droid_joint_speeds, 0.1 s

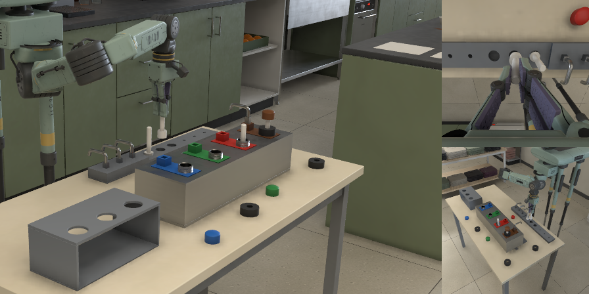R joints 28 107 -71 127 -65 94 103, 497 228 147, 0 0 -100, -1 -100 0, 11. Torso joints 597. Base. Camera 1782 -1434 753, -51 80 -32, 83 56 5

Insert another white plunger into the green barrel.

[0.17, -0.04, 0.31, -0.43, 0.10, 0.45, -0.44, 1.00, -0.008, 0.000, 0.000, 0.00]
